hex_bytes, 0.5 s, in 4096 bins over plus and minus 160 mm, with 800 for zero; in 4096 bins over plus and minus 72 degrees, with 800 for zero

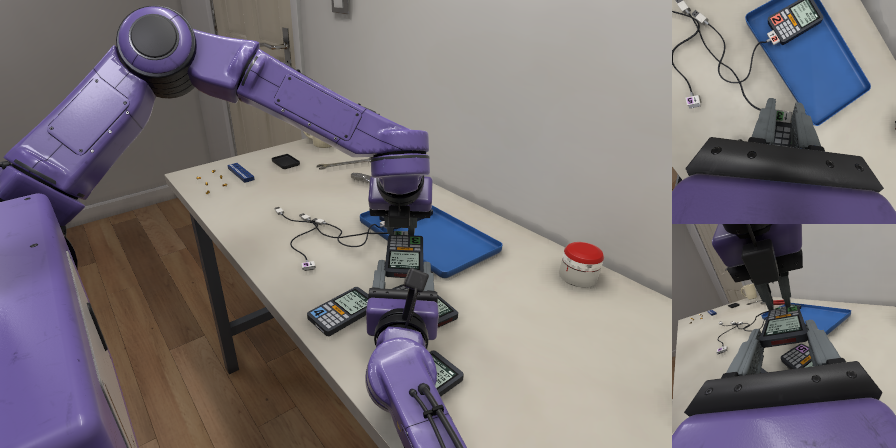R 87 437 593, 15 0 99, 99 0 -15, 59. L 96 416 704, 10 84 53, 99 -1 -17, 25. Camera 1299, -2 50 86, 100 4 0

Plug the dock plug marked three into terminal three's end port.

80080080080080080079E8A47F385780486C7F6FFD
